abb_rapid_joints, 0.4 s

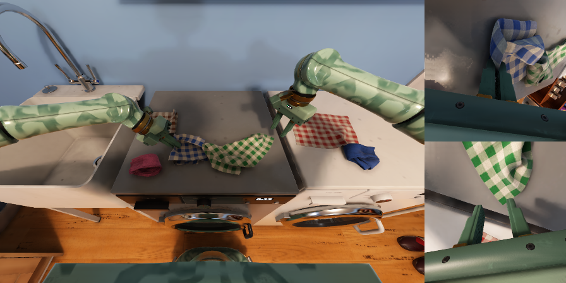R joints 88 47 -76 98 125 -116 -35, 517 -238 927, -3 7 -100, 84 55 2, 34. L joints 95 51 -102 105 125 -56 56, 484 135 876, -1 -59 -81, 0 -81 59, 4. Torso joints 269. Base. Head 0 52. Camera 171 0 1297, 62 0 -79, 0 -100 0
T_ROB_R: MoveAbsJ [88.4,47.3,-75.5,98.3,125.2,-116.1,-34.6], vmax, fine, tool0;
T_ROB_R: g_MoveTo 33.9;
T_ROB_L: MoveAbsJ [95.2,51.4,-102.0,104.8,125.0,-56.2,56.3], vmax, fine, tool0;
T_ROB_L: g_MoveTo 3.5;
Set_torso [268.7];
Set_base [0.0,0.0,0.0];
Set_head [0.1,51.7];

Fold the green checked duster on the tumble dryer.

T_ROB_R: MoveAbsJ [85.0,42.1,-73.7,93.0,121.4,-117.6,-50.6], vmax, fine, tool0;
T_ROB_L: MoveAbsJ [95.2,51.4,-102.0,104.8,125.1,-56.2,56.1], vmax, fine, tool0;
T_ROB_L: g_MoveTo 0.0;
Set_base [0.0,-0.1,0.0];
Set_head [0.2,51.7];
